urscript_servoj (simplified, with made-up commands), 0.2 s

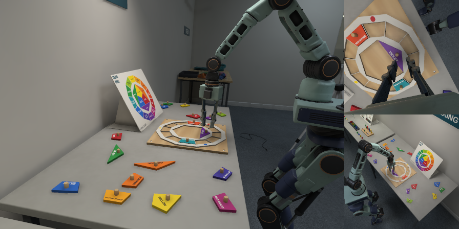R joints -34 38 -12 109 14 34 107, 459 194 83, 0 0 -100, -100 7 0, 32. Torso joints 376. Base. Camera 158 1180 427, 43 -85 -29, -89 -46 4
servoj([-0.5947, 0.6652, -0.2127, 1.8984, 0.2370, 0.5962, 1.8674])
rq_move(196)
set_torso([0.376])
set_base([0.000, 0.000, 0.0000])

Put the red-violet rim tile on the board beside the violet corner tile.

servoj([-0.6525, 0.6608, -0.1498, 1.8784, 0.1544, 0.6156, 1.7806])
